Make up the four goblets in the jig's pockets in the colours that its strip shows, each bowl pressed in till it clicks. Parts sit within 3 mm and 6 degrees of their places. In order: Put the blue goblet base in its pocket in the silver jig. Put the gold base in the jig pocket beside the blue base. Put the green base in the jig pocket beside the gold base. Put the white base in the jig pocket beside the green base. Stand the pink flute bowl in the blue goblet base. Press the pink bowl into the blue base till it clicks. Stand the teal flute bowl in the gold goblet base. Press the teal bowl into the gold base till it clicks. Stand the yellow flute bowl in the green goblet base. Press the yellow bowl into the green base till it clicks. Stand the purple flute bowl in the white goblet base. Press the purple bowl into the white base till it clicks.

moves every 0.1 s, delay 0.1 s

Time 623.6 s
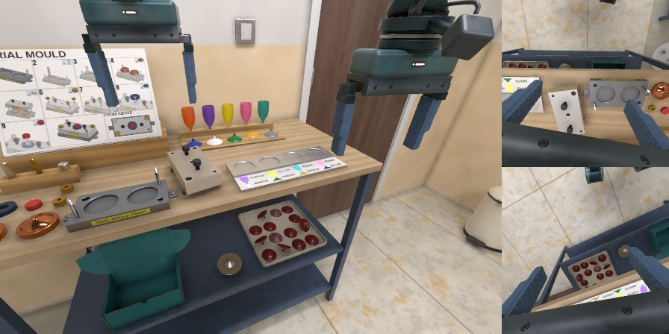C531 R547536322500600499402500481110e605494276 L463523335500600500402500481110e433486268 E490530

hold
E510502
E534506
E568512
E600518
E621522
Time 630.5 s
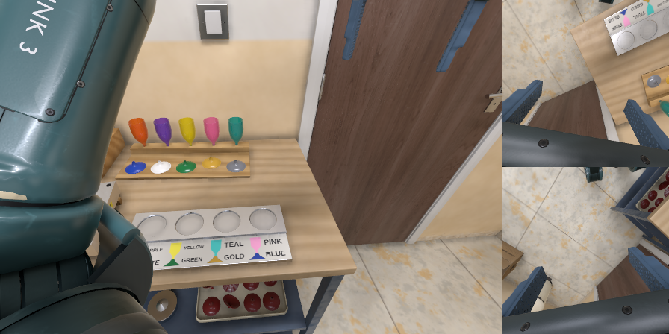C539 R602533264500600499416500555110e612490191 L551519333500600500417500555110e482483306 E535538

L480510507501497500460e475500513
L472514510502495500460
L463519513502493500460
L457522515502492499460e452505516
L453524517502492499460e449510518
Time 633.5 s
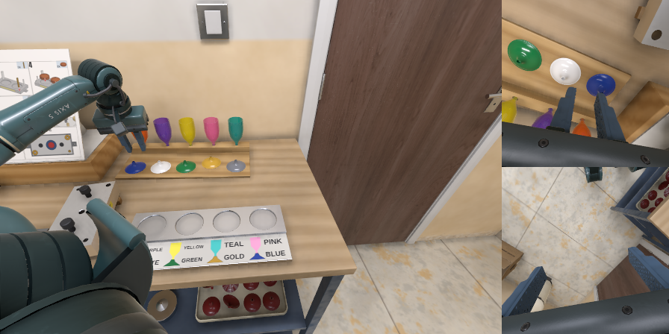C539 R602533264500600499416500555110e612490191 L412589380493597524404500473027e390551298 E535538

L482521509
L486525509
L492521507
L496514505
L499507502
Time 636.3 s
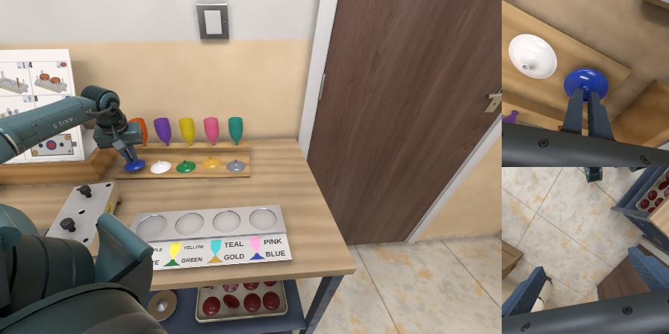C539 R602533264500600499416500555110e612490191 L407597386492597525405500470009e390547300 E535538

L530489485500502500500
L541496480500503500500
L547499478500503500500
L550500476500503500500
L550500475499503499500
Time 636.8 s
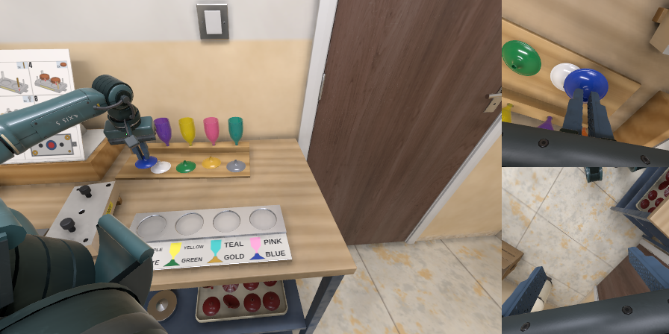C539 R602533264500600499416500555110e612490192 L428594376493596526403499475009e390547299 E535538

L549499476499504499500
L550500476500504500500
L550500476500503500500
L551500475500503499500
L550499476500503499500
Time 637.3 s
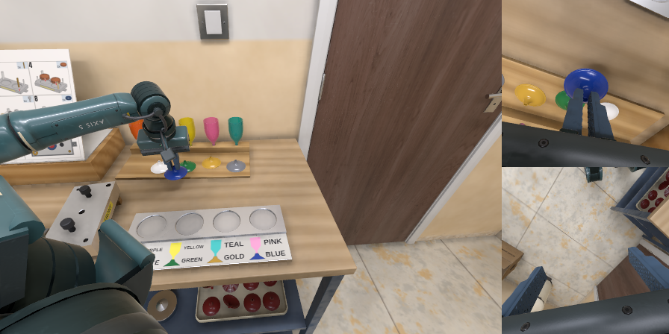C539 R602533264500600499416500555110e612490192 L455594363495596526402500480009e395542307 E535538

L549500476500503500500e523483525
L549500476500504500500e527477526
L551500476500505499500e530477527
L549500477
L550503476499503500500
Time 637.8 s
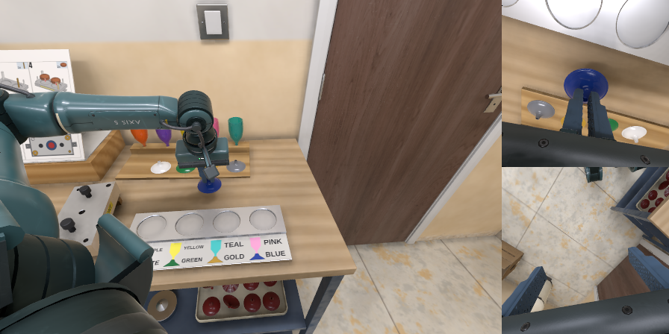C539 R602533264500600499416500555110e612490192 L478594352497596526401500487009e409532321 E535538

L549506476
L548508477e549484523
L542509480500500499500
L535508484
L524506489
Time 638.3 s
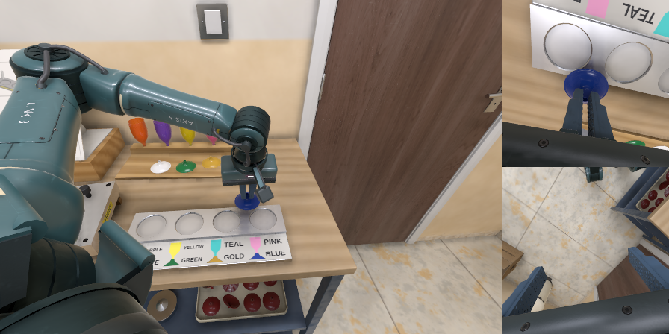C539 R602533264500600499416500555110e612490192 L504598340497597526401500488009e433525333 E535538

L514504493
L506502496
hold
hold
hold
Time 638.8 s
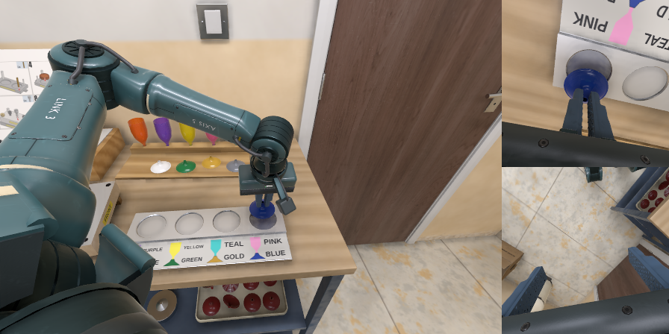C539 R602533264500600499416500555110e612490192 L508599338497597526401500488009e438525334 E535538

hold
L500501497
L501503494
L501505491
L501506491
L501507493
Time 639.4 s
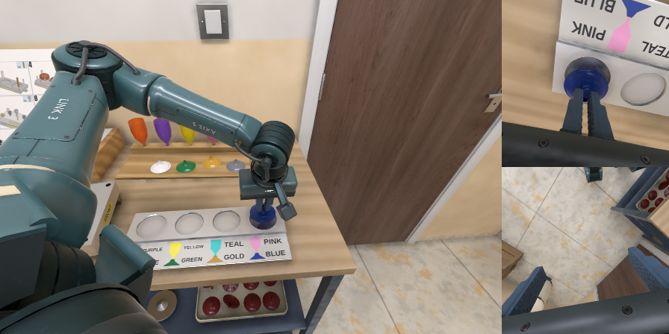C539 R602533264500600499416500555110e612490192 L508601335497597526401500488009e439525335 E535538

L501508496
L500507499
L500506500
L500504500
hold
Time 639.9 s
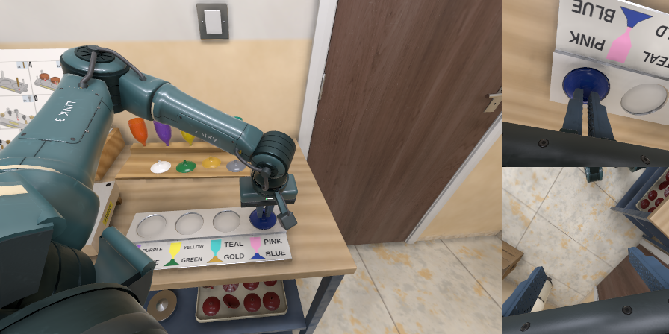C539 R602533264500600499416500555110e612490192 L509604334497597525401500488009e440527336 E535538

hold
hold
L500500500500500500518
hold
hold
hold
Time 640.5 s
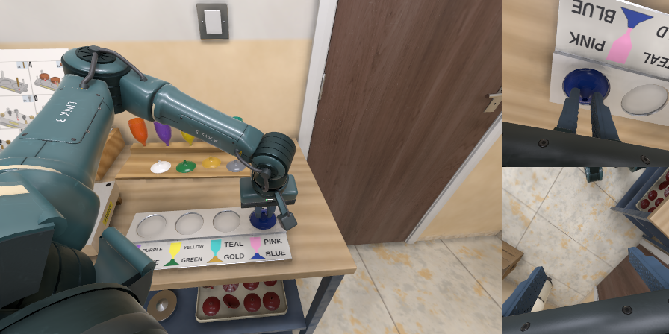C539 R602533264500600499416500555110e612490192 L509604334497597525401500488027e440527336 E535538

hold
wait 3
L500495502
L499490504
L497482509
L493477516
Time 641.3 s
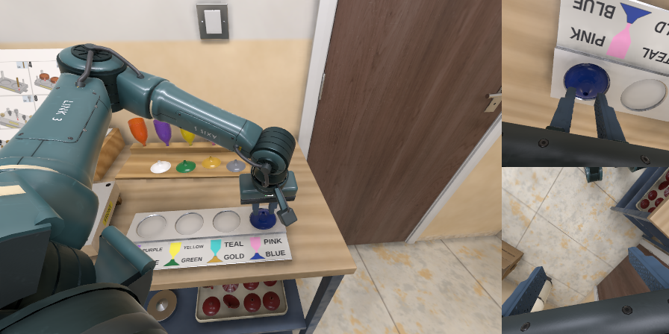C539 R602533264500600499416500555110e612490192 L508599337497597526401500489027e438525335 E535538

L483481527
L474490536500501500500e469502490
L469495541500502500500e467503488
L469496543500502500500
L469498543
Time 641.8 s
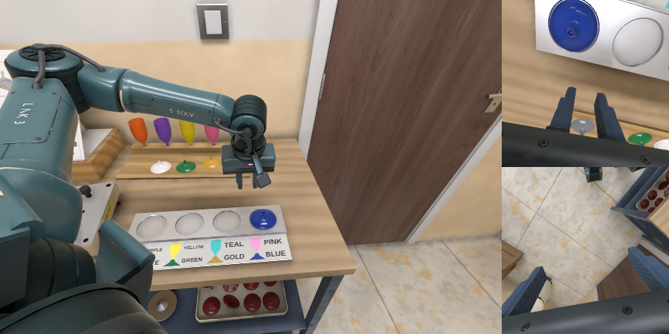C539 R602533264500600499416500555110e612490192 L494594356498597525400500491027e423526329 E535538

L468498544500502500500
L468497543
L468497543501502501500
L470497542501502501500
L470498542
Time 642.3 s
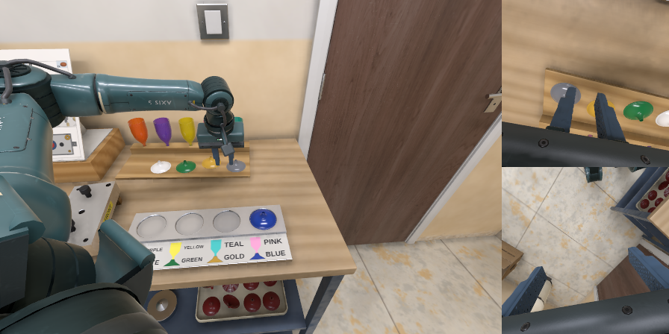C539 R602533264500600499416500555110e612490191 L478593377498597526400500494027e414531325 E535538

L472499538500501500500e497500498
L476503533500502500500
L483510527
L489518520
L495519512
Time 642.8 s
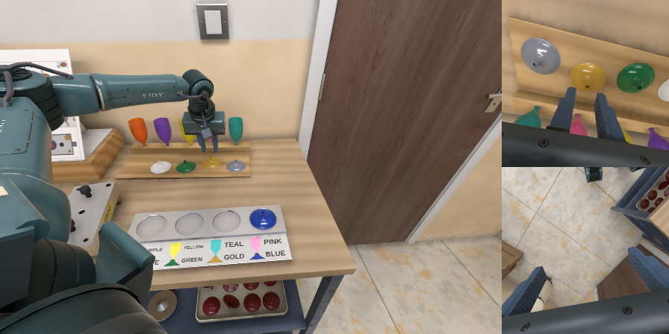C539 R602533264500600499416500555110e612490191 L467596392499597526400500496027e415532325 E535538

L498514506
L500506502
hold
hold
L501503499
L501506499500500500496
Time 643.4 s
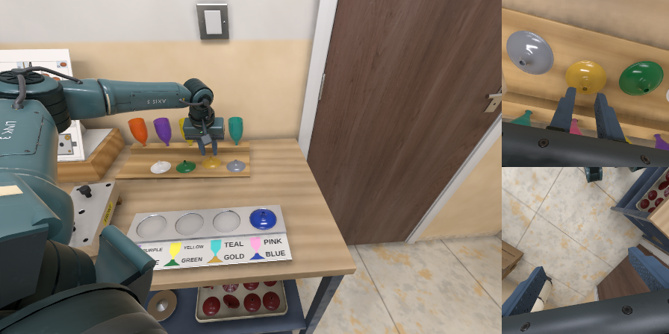C539 R602533264500600499416500555110e612490191 L467600394499597526400500496027e416533326 E535538

L501509499
L501510499
L500509499
L500507500
hold
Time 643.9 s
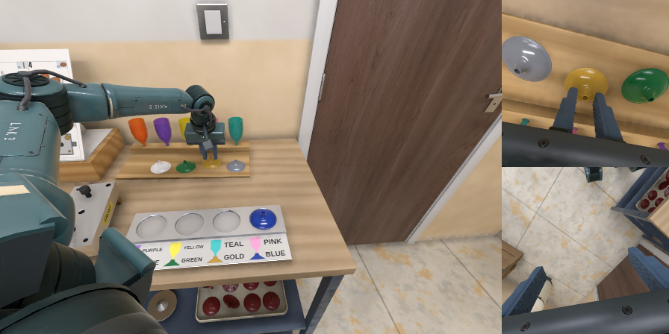C539 R602533264500600499416500555110e612490192 L467605393499597526400500496023e416534327 E535538

L500501501
hold
L500500500500500500486
hold
hold
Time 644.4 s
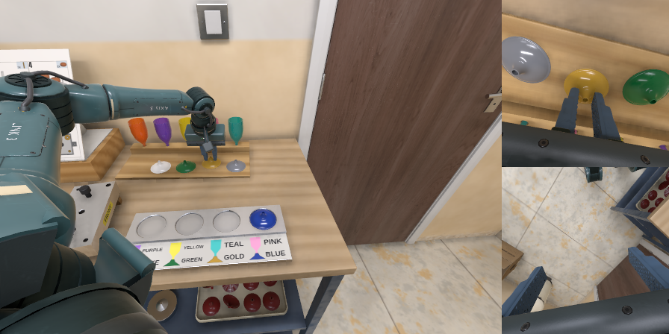C539 R602533264500600499416500555110e612490191 L467605394499597526400500496010e417534327 E535538

hold
hold
L500500500500499500497
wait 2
L500496500
L500490500
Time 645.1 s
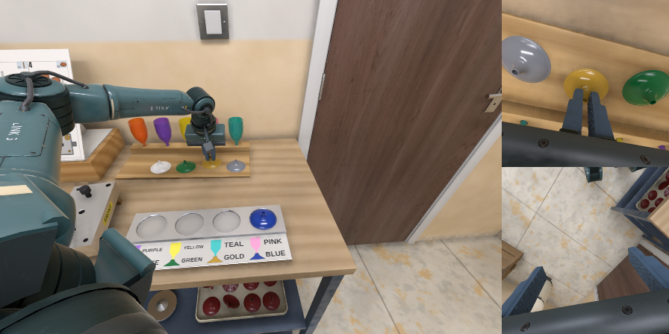C539 R602533264500600499416500555110e612490191 L467605394498597526400500495009e417534327 E535538

L501480498
L502475494
L506479483
L509487471
L512495460500499500500e487498491
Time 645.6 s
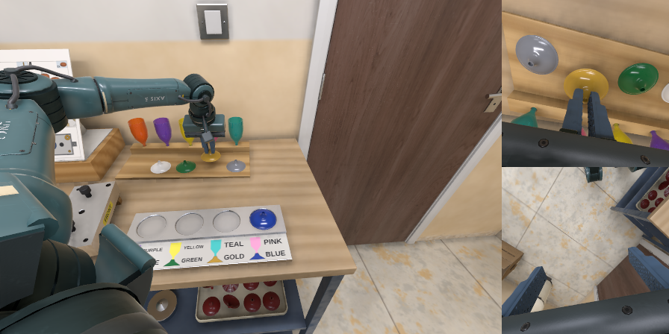C539 R602533264500600499416500555110e612490191 L469596389499597526400500495009e413533324 E535538

L514499453500498500500
L515501450500498500500
L515501450500498500500
L515502450500498500500
L515504451
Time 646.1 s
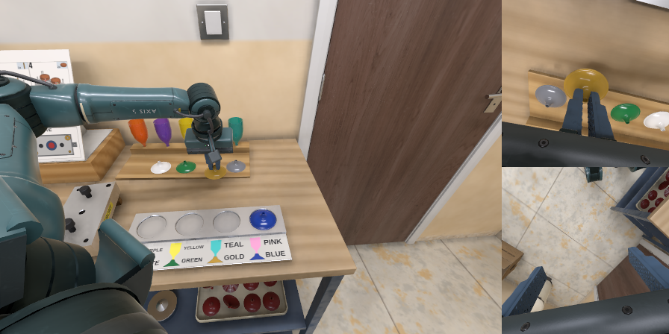C539 R602533264500600499416500555110e612490191 L477595362498596527400500491009e408533321 E535538

L515507451
L515509453e507495505
L513509459
L510508467
L507506477
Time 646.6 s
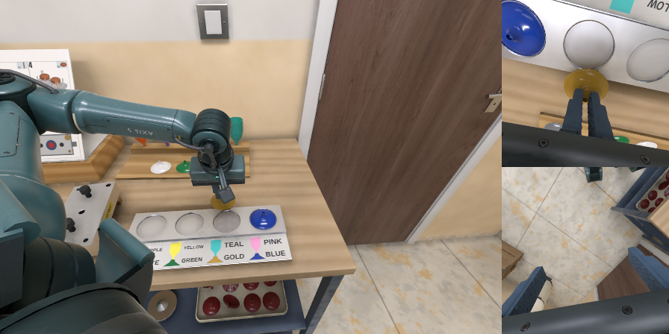C539 R602533264500600499416500555110e612490192 L484599341498596527400500491009e412532323 E535538

L504504486
L502502494
hold
hold
hold
L501500497
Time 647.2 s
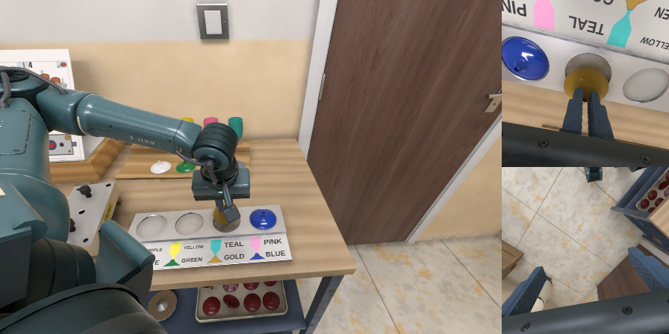C539 R602533264500600499416500555110e612490191 L486600335498596526400500491009e413532324 E535538

L501501494
L501504492
L501506493
L501507496
L501507498
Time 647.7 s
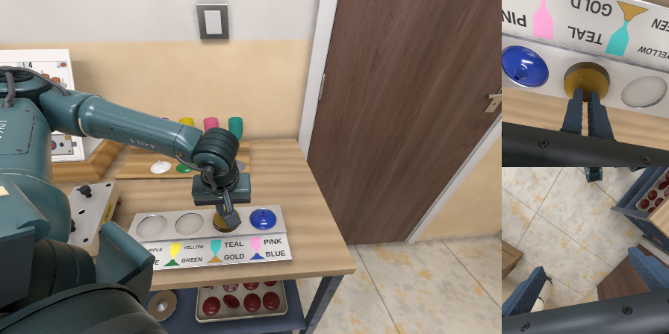C539 R602533264500600499416500555110e612490191 L486603332498596526400500491009e415532325 E535538

L500506499
L500505500
L500503500
L500502500
hold
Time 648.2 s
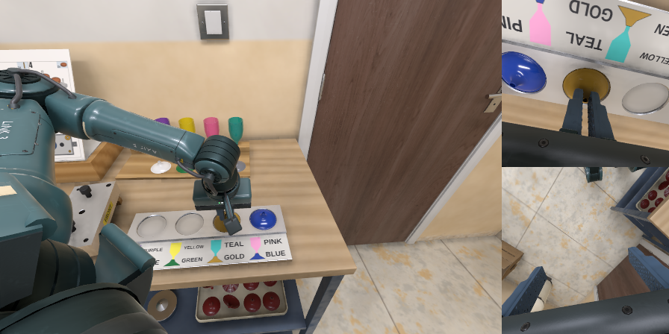C539 R602533264500600499416500555110e612490192 L486604332498596526400500491009e415533326 E535538

hold
L500500500
L500498500
hold
hold
L500501501
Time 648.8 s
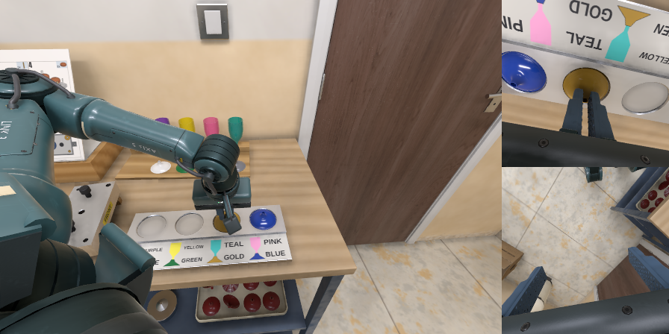C539 R602533264500600499416500555110e612490192 L486604332498597526400500491009e415532325 E535538

L500503501
hold
hold
L500501500500500500517
hold
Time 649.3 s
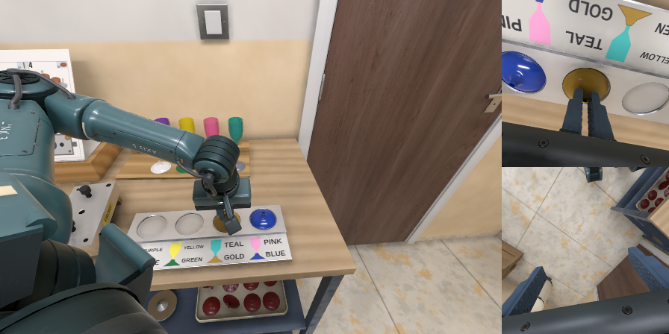C539 R602533264500600499416500555110e612490192 L486604332498596526400500491013e415533325 E535538

hold
hold
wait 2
L500495501
L499489504
L495481511
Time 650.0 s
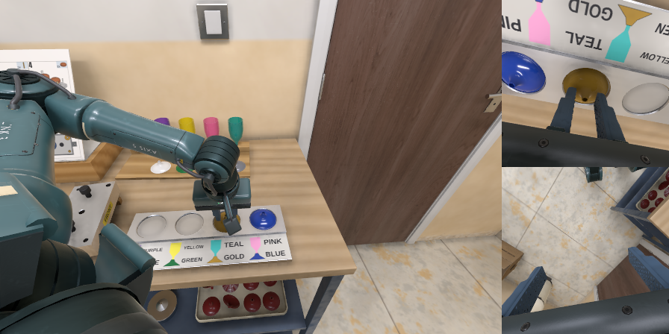C539 R602533264500600499416500555110e612490191 L486603333498596526400500491026e414532325 E535538

L490477519
L481482531498500500500
L472491539497501500500
L467496544497501500500
L466497545497501500500
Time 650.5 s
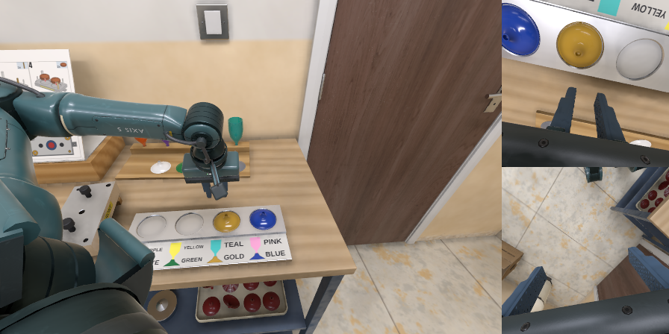C539 R602533264500600499416500555110e612490191 L475595349498597523400500492026e403536316 E535538

L466497545497501500500
L467497545497501500500
L467497545498501500500
L466497545498502500500
L469498541498502500500e505494503
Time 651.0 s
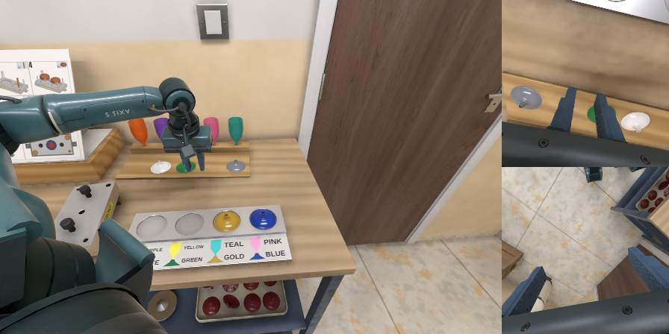C539 R602533264500600499416500555110e612490191 L456593373499598518400501494026e400538313 E535538

L473501537498501501500
L479509530499501501500
L486519522
L492520513500500500500
L498515506
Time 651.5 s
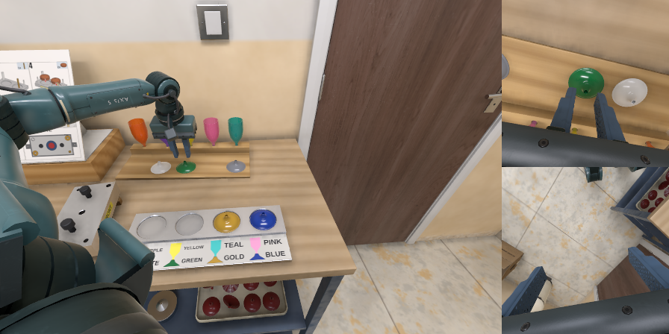C539 R602533264500600499416500555110e612490191 L447598386499599515400500496026e404537317 E535538

L500508501
hold
hold
hold
L501503501500500500496
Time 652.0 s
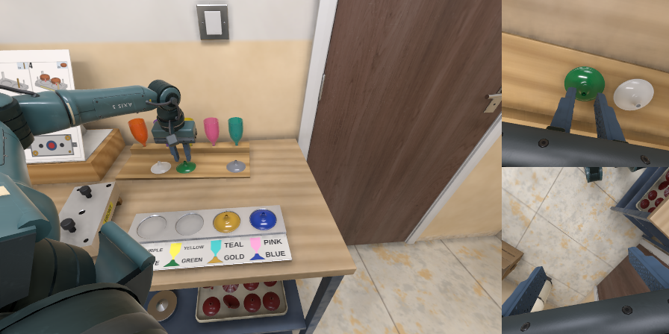C539 R602533264500600499416500555110e612490191 L446601387499599515400500495026e404537317 E535538

L501507502
L501510502
L501509502
L500506501
L500502501
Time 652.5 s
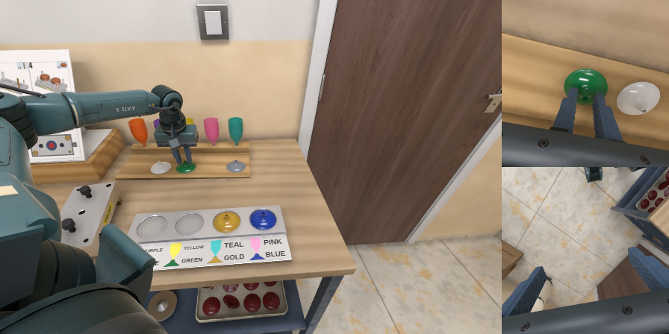C539 R602533264500600499416500555110e612490191 L447605388499599515400500495022e405537318 E535538

hold
L500500500501500500487
hold
hold
hold
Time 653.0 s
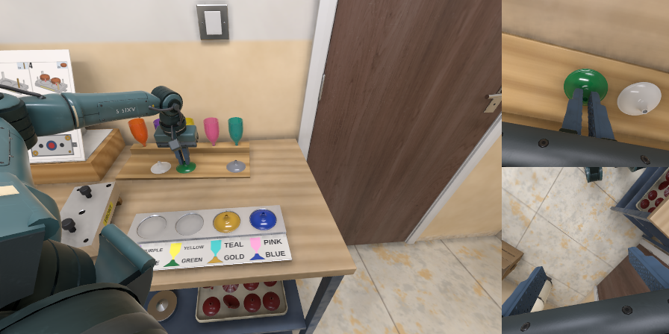C539 R602533264500600499416500555110e612490192 L447605388499599516400500495009e405537318 E535538

L500500500500500500497
L500500500
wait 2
L500495500
L500488499
L502478497
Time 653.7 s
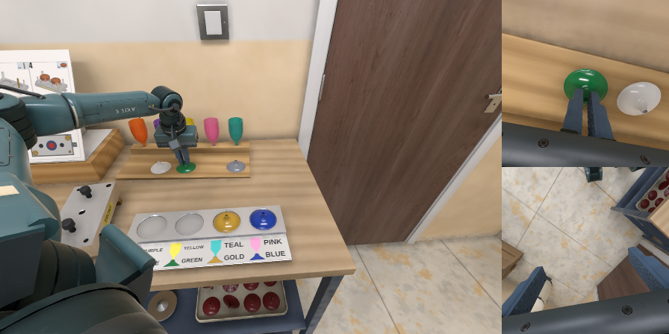C539 R602533264500600499416500555110e612490191 L447603388499599516400500495009e404537318 E535538

L503473492
L506480478
L510489464499499500500
L513497454499498500500
L515499448499497500500
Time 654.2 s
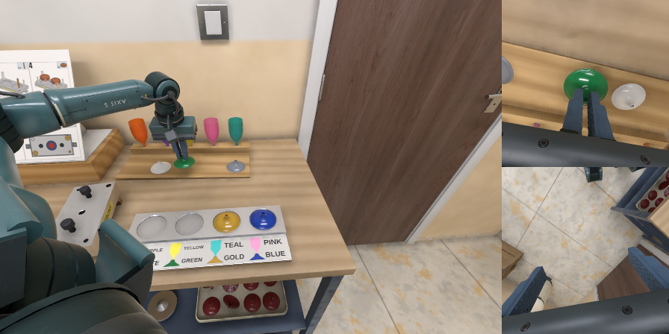C539 R602533264500600499416500555110e612490191 L450595377499599516400500494009e399539312 E535538

L516502445
L515503445499498500500
L515507445
L515509447e493509489
L513509454e496507492
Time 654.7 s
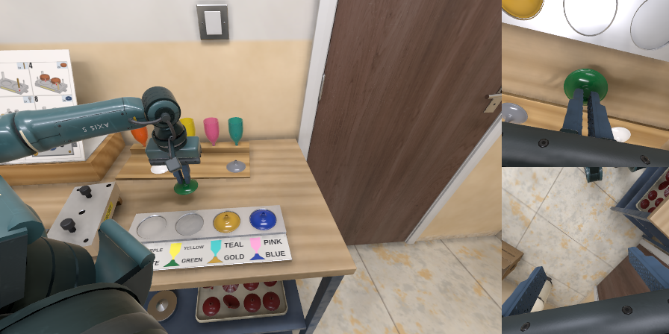C539 R602533264500600499416500555110e612490192 L460597346499599516400500491009e393544304 E535538

L511509462500500500500e498504496
L508507473e499501498
L505505482e501502499
L502502492
L501501498
